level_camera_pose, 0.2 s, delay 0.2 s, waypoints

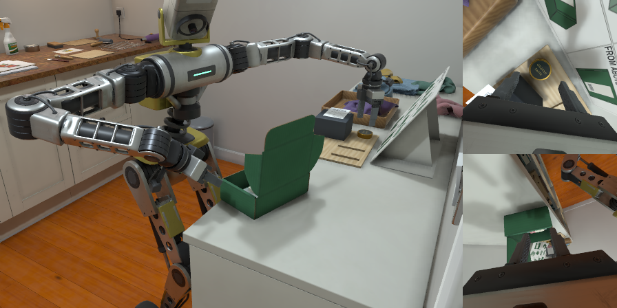R -49 495 893, 55 67 50, -67 0 74, 41. L 507 516 1400, 0 100 0, 19 0 -98, 80. Base. Camera 597, 0 43 90, 100 -1 0
R488624473555567550433500574041 L627629600500600500519500402080 B500500500

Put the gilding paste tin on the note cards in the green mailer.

R488624473555567550433499574041 L628643600501600500519500402051
